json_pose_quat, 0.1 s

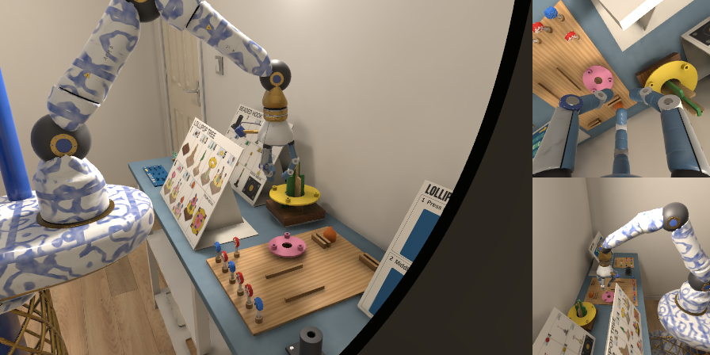R 534 -77 999, 5 5 -100, 90 43 7, 28, tips 0 -22 146, 19 11 146, -19 11 146. Base. Camera 90 -862 1345, 44 82 -37, 88 -47 0
{"arm": {"position": [0.534, -0.077, 0.999], "rotation": [0.007, 0.533, 0.845, 0.036], "gripper": 0.028, "thumb": [0.000, -0.022, 0.146], "index": [0.019, 0.011, 0.146], "middle": [-0.019, 0.011, 0.146]}, "base": [0.000, 0.000, 0.000]}

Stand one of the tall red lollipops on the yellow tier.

{"arm": {"position": [0.480, -0.106, 0.984], "rotation": [0.025, 0.611, 0.790, 0.037]}}
